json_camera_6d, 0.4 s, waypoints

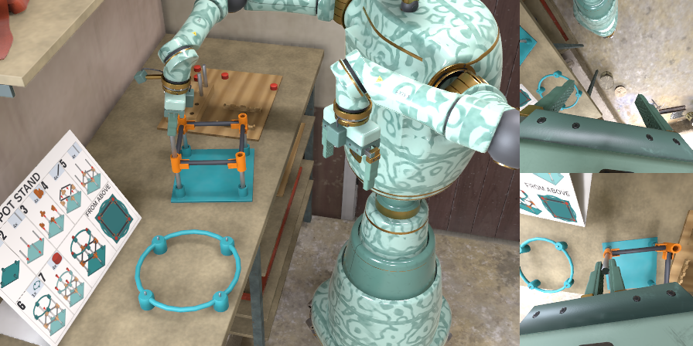R -219 -111 1647, -15 76 63, -10 -65 76, 12. L 172 -12 1291, 3 75 66, 57 53 -63, 110. Base. Camera 1228, -4 -75 -66
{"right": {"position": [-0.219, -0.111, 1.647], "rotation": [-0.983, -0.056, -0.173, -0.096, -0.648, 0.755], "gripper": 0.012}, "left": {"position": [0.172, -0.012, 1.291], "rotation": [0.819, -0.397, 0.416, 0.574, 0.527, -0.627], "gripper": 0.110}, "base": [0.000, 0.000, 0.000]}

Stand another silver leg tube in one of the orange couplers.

{"right": {"position": [-0.218, -0.092, 1.663], "rotation": [-0.984, -0.051, -0.170, -0.096, -0.649, 0.754], "gripper": 0.000}, "left": {"position": [0.171, -0.012, 1.291], "rotation": [0.819, -0.397, 0.415, 0.574, 0.526, -0.628], "gripper": 0.110}, "base": [0.000, 0.000, 0.000]}
